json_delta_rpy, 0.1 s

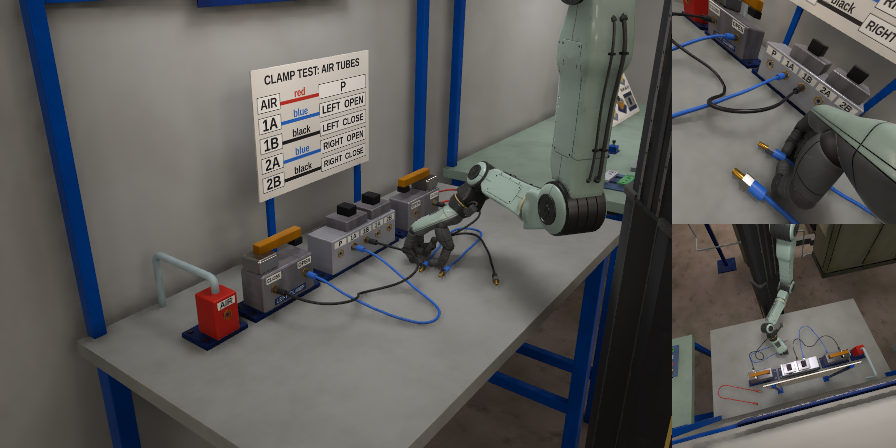R 317 -299 -3, 5 14 -99, 95 -32 0, 2, tips 23 40 128, 25 69 131, 8 53 90, -13 48 80. Base. Camera 407 1104 689, 9 -92 -38, -100 -8 -2

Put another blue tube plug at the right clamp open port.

{"arm": {"grip": 0.00, "thumb": {"thumb_x": 0.0, "thumb_y": 5.9, "thumb_z": -3.0}, "index": {"index_x": 1.0, "index_y": -5.2, "index_z": -3.1}, "middle": {"middle_x": 0.0, "middle_y": -1.0, "middle_z": -1.0}, "ring": {"ring_x": 0.0, "ring_y": 0.0, "ring_z": -1.0}}}
